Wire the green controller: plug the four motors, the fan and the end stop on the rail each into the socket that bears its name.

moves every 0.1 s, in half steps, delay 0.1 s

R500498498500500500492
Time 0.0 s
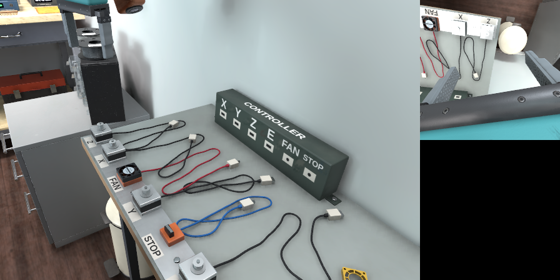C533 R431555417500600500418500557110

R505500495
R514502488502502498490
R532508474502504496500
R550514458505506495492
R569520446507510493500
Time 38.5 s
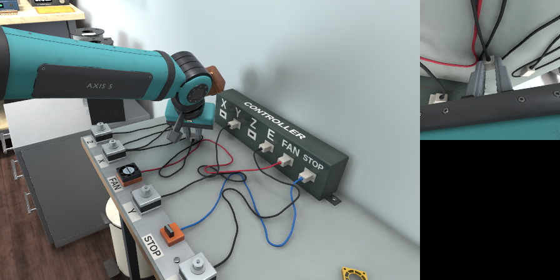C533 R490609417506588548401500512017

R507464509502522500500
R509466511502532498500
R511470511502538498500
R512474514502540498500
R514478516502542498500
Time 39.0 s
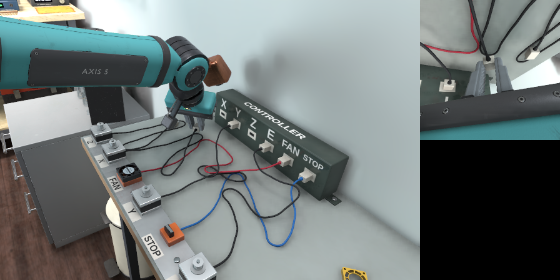C533 R493601420516587546406500533017

R516484518500540498500
R518490518500540498500
R518494520500540498500
R520496519502542498500
R520496521502542498500
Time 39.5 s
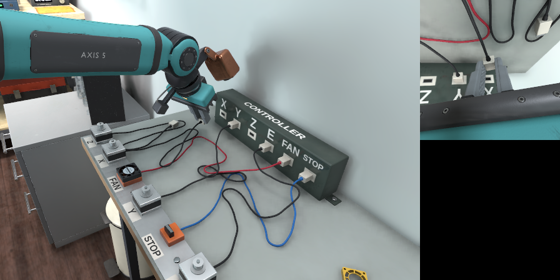C533 R497599425531587539421500562017

R524498519502540500500
R524500519500534500500
R522502517500528500500
R518500514500520498500
R517500512
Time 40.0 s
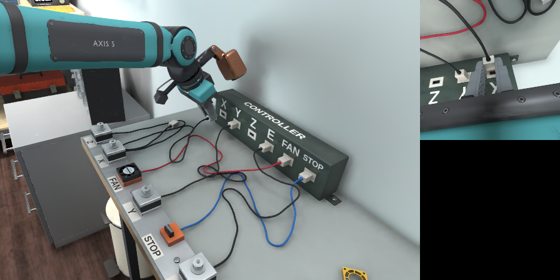C533 R502599429540587529442500581017

R511500507
hold
hold
hold
R500498500
R504498502
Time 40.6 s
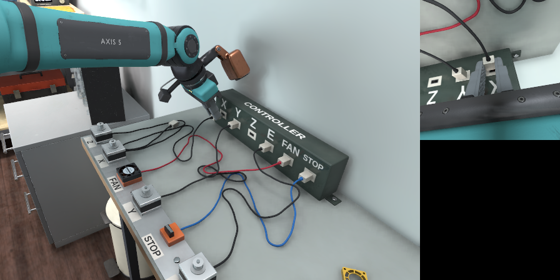C533 R504600431542586528444500583017

R505498505
R507498507
R509498507
R509498507
R511498507
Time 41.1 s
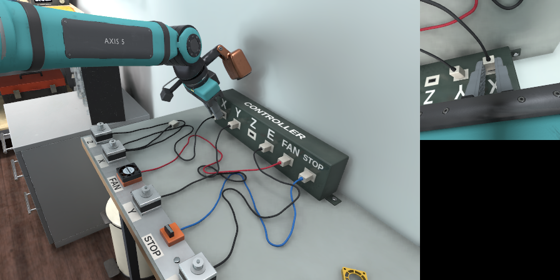C533 R505600432542586528444500583017

R513498508
R517498510
R519498510
R519498510
hold
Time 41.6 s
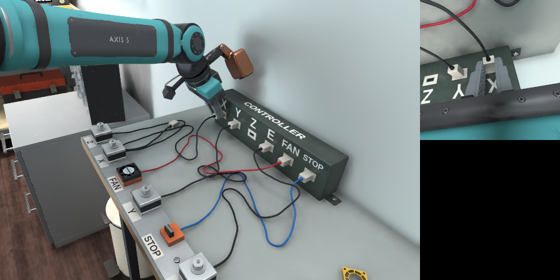C533 R507599433540588527444500583017

hold
R513498508
R515498508
R519498510
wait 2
R500498498500500500500
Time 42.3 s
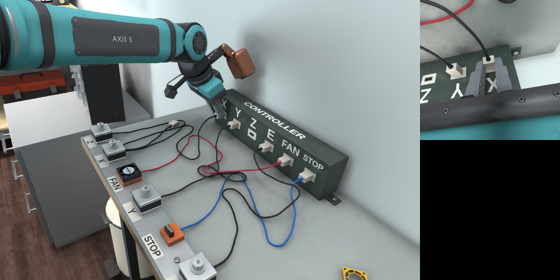C533 R507599433539588526444500583017

hold
hold
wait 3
R498496498500500500500
hold
hold
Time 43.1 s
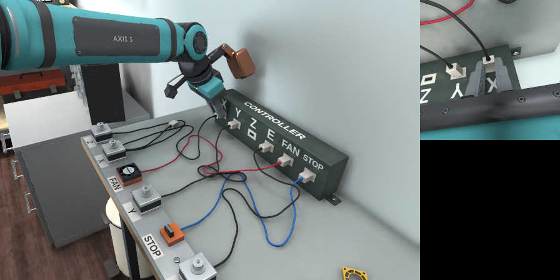C533 R507599433539588526444500583017

hold
R498496498500500500513
hold
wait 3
R496494498
R493486495
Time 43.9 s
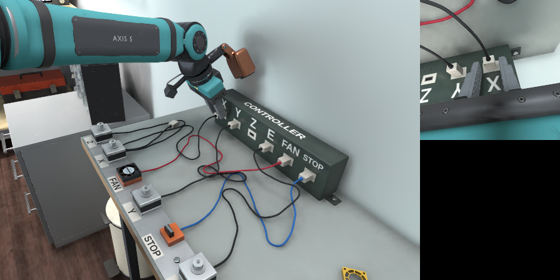C533 R507599433539588526444500583030

R481472490502496498500
R463460487502492498500
R439462488502482498500
R416480495500472498500
R405496500500466498500
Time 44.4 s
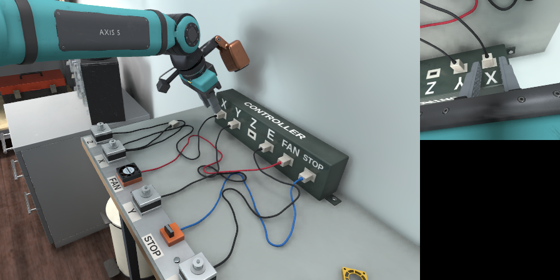C533 R499593431538588530438500578030

R403506502502464500500
R409506503502466500500
R415506501502470500500
R431504501502478500500
R452502500502486500500
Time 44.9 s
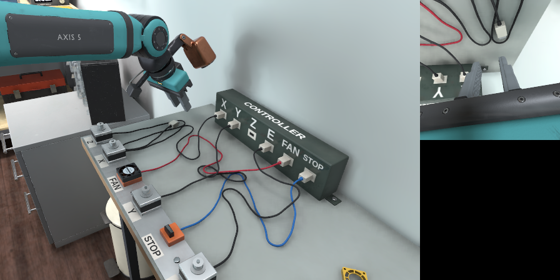C533 R480594432530587539421501561030

R474500501
hold
hold
hold
hold
hold
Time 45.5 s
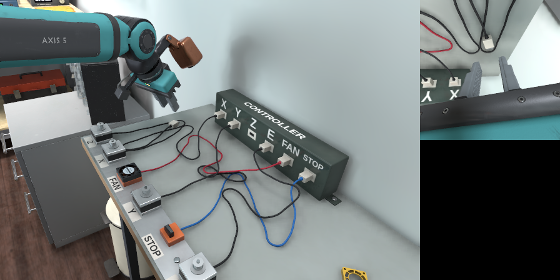C533 R473595432528587541417500556030

hold
R500498498
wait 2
R500506500500498500500
R502518502
R503540506
R505554509
R505554509
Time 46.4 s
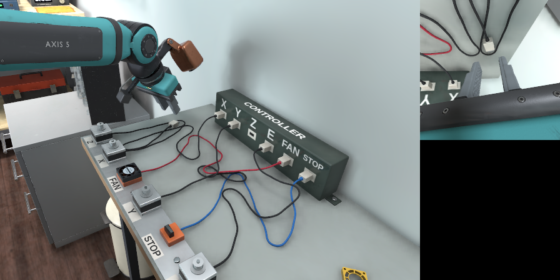C533 R474600433527587541417500555030

R503546504
R502530502
R502518500
R500508500
hold
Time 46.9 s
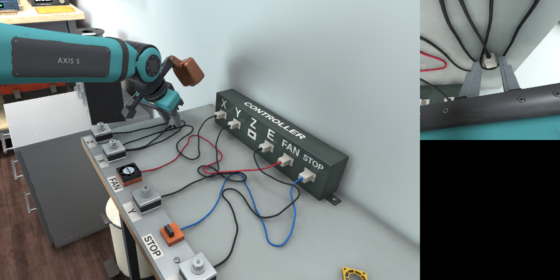C533 R475609434527587541417500555030

hold
R500498498500498500470
hold
hold
hold
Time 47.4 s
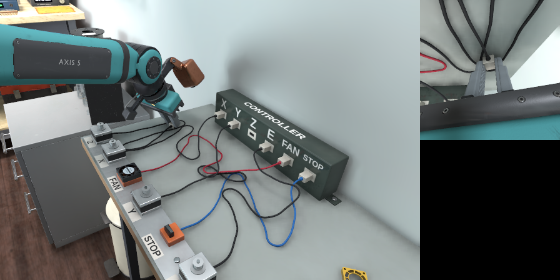C533 R475609434527587541416500555017

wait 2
R501486496
R505470495500502500500
R514442488500504500500
R525424477500506500500
R549428460500512500500
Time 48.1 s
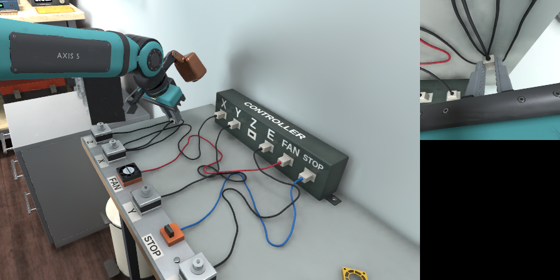C533 R477601432528587541417500556017

R572448441500520500500
R589474431500526498500
R594488425500528498500
R596494424501530496500
R596498424500530498500
